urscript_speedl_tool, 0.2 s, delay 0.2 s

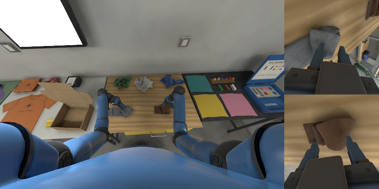R 225 761 393, -17 98 -1, 98 17 6, 68. L -167 771 383, 62 77 -16, 69 -63 -36, 35. Base. Head 0 56. Camera 1642, 0 83 56, 100 0 0

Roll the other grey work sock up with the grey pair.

speedl(in_tool([0.000, 0.000, 0.000, 0.00, 0.00, 0.00]), a=5) # right
rq_move(70) # right
speedl(in_tool([0.001, 0.046, -0.003, 0.58, -0.06, 0.11]), a=5) # left
rq_move(135) # left
set_base([0.000, 0.000, 0.00])
set_head([0.00, 0.00])
